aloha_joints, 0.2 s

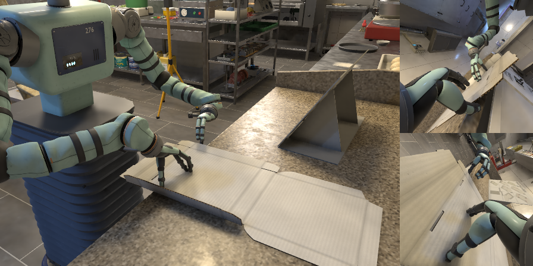R joints 42 40 -54 107 63 -61 -2, 446 -49 11, 28 -3 -96, 21 98 3, 81, tips 11 -12 103, 18 89 104, 4 90 105. L joints 5 34 -12 97 131 -62 -70, 407 161 21, 26 -66 -71, -26 66 -71, 44, tips 13 -11 105, 18 -67 105, 3 -68 105. Torso joints 260. Base. Camera 876 -640 516, -45 77 -45, 86 50 -1
[0.087, 0.601, -0.212, 1.696, 2.291, -1.084, -1.219, 0.55, 0.013, -0.011, 0.105, 0.018, -0.067, 0.105, 0.003, -0.068, 0.105, 0.730, 0.691, -0.935, 1.873, 1.105, -1.064, -0.028, 1.00, 0.011, -0.012, 0.103, 0.018, 0.089, 0.104, 0.004, 0.090, 0.105, 0.260, 0.000, 0.000, 0.000]

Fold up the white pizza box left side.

[0.097, 0.568, -0.231, 1.671, 2.267, -1.074, -1.238, 0.55, 0.013, -0.011, 0.105, 0.018, -0.067, 0.105, 0.003, -0.068, 0.105, 0.714, 0.687, -0.938, 1.846, 1.102, -1.026, -0.063, 0.92, 0.021, -0.002, 0.105, 0.020, 0.089, 0.104, 0.003, 0.090, 0.105, 0.259, 0.000, 0.000, 0.000]
